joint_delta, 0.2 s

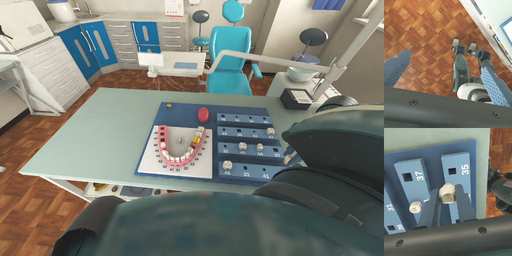R joints 75 131 -100 139 -100 68 -51, 143 -453 113, 0 0 -100, -86 50 0, 23. L joints 157 56 -122 97 -53 112 -142, 360 321 471, 0 0 -100, 0 -100 0, 110. Torso joints 474. Base. Head -30 48. Camera 97 -39 540, 58 -34 -74, -50 -87 0

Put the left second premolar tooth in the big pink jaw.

R506408564506526554504491 L500500500499500500499500 B500500500 E501500
